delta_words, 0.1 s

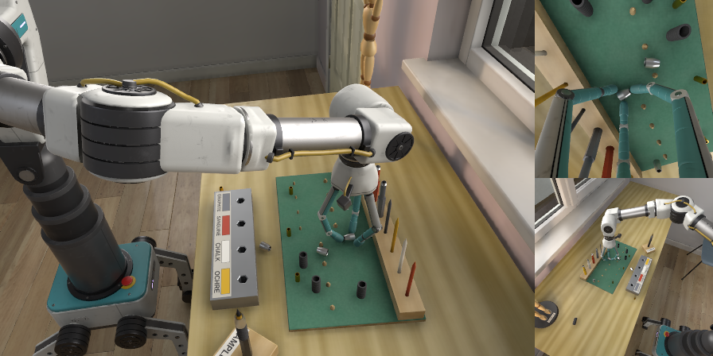R 118 650 562, 0 100 0, -62 0 78, 25, tips 0 -19 200, 17 10 199, -16 9 200. Base. Camera 1411, -5 65 76, 100 8 0

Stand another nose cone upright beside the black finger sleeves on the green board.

R right 0 close 8t500506500i496498500m504498500 B500500500
